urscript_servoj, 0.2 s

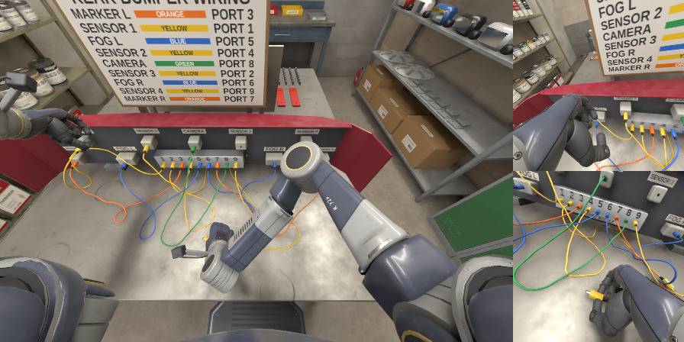R joints -23 74 -124 95 -153 79 -22, 301 160 796, 4 38 -93, 99 -12 0, 1, tips 18 34 105, 19 57 106, 6 43 70, -10 40 62, -21 39 56. L joints 84 73 -53 97 -109 85 -142, 473 447 1103, 19 -33 -93, -87 -50 0, 15, tips 18 -26 106, 17 -69 107, 6 -44 74, -10 -41 66, -22 -40 59. Torso joints 583. Base. Head 0 52. Camera 108 3 1437, 61 0 -79, 0 -100 0
servoj([-0.4001, 1.2835, -2.1616, 1.6540, -2.6654, 1.3838, -0.3757]) # right
rq_move(252) # right
set_thumb([0.018, 0.034, 0.105]) # right
set_index([0.019, 0.057, 0.106]) # right
set_middle([0.006, 0.043, 0.070]) # right
set_ring([-0.010, 0.040, 0.062]) # right
set_little([-0.021, 0.039, 0.056]) # right
servoj([1.4710, 1.2761, -0.9238, 1.6963, -1.9103, 1.4876, -2.4758]) # left
rq_move(215) # left
set_thumb([0.018, -0.026, 0.106]) # left
set_index([0.017, -0.069, 0.107]) # left
set_middle([0.006, -0.044, 0.074]) # left
set_ring([-0.010, -0.041, 0.066]) # left
set_little([-0.022, -0.040, 0.059]) # left
set_torso([0.583])
set_base([0.000, 0.000, 0.0000])
set_head([-0.0018, 0.9081])

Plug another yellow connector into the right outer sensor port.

servoj([-0.3877, 1.3292, -2.1300, 1.7069, -2.6272, 1.4151, -0.3948]) # right
rq_move(255) # right
set_thumb([0.019, 0.048, 0.098]) # right
set_index([0.022, 0.043, 0.099]) # right
set_middle([0.006, 0.043, 0.067]) # right
set_ring([-0.010, 0.040, 0.060]) # right
set_little([-0.021, 0.040, 0.054]) # right
servoj([1.4717, 1.2759, -0.9236, 1.6974, -1.9102, 1.4878, -2.4757]) # left
set_index([0.017, -0.069, 0.108]) # left
set_little([-0.021, -0.040, 0.059]) # left
set_head([-0.0047, 0.9073])
